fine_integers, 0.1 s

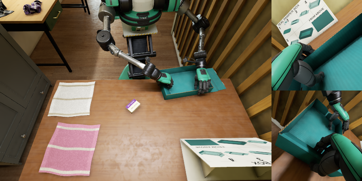R 561 55 39, -1 7 -100, -2 100 7, 34, tips 16 25 124, 21 73 125, 4 74 125, -12 71 121, -28 72 109. L 629 271 26, 41 -7 -91, -90 12 -41, 42, tips 16 -24 123, 21 -83 125, 4 -79 125, -12 -75 122, -27 -89 109. Base. Camera 1051 -212 774, -54 9 -84, 17 99 0
56107,5473,3949,370,-31339,-1115,3361,1579,2505,12378,2096,7284,12494,410,7449,12477,-1201,7141,12139,-2793,7229,10893,62944,27052,2557,-18658,21337,-4732,4211,1608,-2359,12277,2052,-8271,12485,416,-7868,12476,-1222,-7532,12172,-2684,-8891,10921,0,0,0

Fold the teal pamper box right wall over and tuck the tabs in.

56239,5207,3310,361,-31262,-261,3187,1568,2490,12363,2094,7133,12481,402,7434,12477,-1203,7128,12142,-2745,7273,10891,62905,27163,1234,-18739,21325,-4685,4948,1549,-1472,12422,2058,-8004,12493,417,-7879,12474,-1219,-7438,12159,-2755,-8996,10877,-10,5,-3
